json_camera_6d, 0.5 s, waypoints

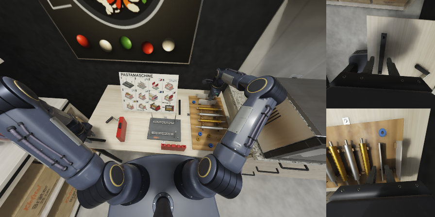R 362 -85 845, 0 57 82, 8 -82 57, 24. L -471 196 715, 0 58 82, 10 -81 57, 36. Base. Head -3 55. Camera 1594, 0 -57 -82
{"right": {"position": [0.362, -0.085, 0.845], "rotation": [-0.997, -0.070, 0.045, 0.083, -0.817, 0.571], "gripper": 0.024}, "left": {"position": [-0.471, 0.196, 0.715], "rotation": [-0.995, -0.080, 0.057, 0.099, -0.814, 0.572], "gripper": 0.036}, "base": [0.000, 0.000, 0.000], "head": [-0.060, 0.959]}

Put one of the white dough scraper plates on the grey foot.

{"right": {"position": [0.362, -0.056, 0.888], "rotation": [-0.997, -0.063, 0.040, 0.075, -0.817, 0.572], "gripper": 0.024}, "left": {"position": [-0.471, 0.196, 0.715], "rotation": [-0.995, -0.080, 0.058, 0.099, -0.814, 0.573], "gripper": 0.036}, "base": [0.000, 0.000, 0.000], "head": [-0.058, 0.958]}
